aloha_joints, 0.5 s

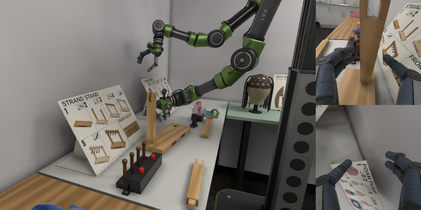R joints -18 41 64 18 -106 28, 733 23 360, 55 16 -82, 83 -23 51, 70, tips 0 -44 145, 12 43 147, -12 43 147. L joints -13 9 51 -99 -55 -141, 542 341 159, 12 97 -23, 99 -13 0, 62, tips 0 40 145, 12 -39 147, -12 -39 147. Torso joints 820. Base. Camera 210 1177 442, 34 -91 -25, -93 -36 3
[-0.235, 0.156, 0.884, -1.732, -0.963, -2.467, 0.49, 0.000, 0.040, 0.145, 0.012, -0.039, 0.147, -0.012, -0.039, 0.147, -0.316, 0.721, 1.123, 0.308, -1.855, 0.493, 0.56, 0.000, -0.044, 0.145, 0.012, 0.043, 0.147, -0.012, 0.043, 0.147, 0.820, 0.000, 0.000, 0.000]

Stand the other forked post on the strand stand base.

[-0.389, 0.160, 0.895, -1.634, -1.288, -2.243, 0.59, 0.000, 0.046, 0.146, 0.012, -0.045, 0.147, -0.012, -0.046, 0.147, -0.316, 0.721, 1.123, 0.308, -1.855, 0.493, 0.56, 0.000, -0.044, 0.145, 0.012, 0.044, 0.147, -0.012, 0.044, 0.147, 0.820, 0.000, 0.000, 0.000]
